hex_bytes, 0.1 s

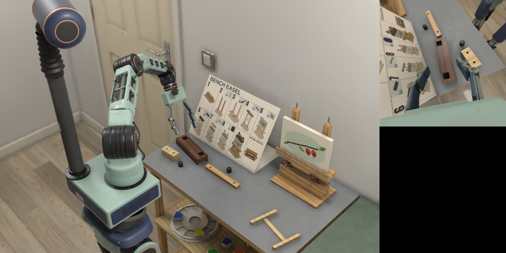R -71 1244 1722, 31 80 -50, -85 0 -53, 82. Base. Camera 1350, -2 58 81, 100 4 0

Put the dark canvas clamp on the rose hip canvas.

7F08178367F97ED7FA674800800800
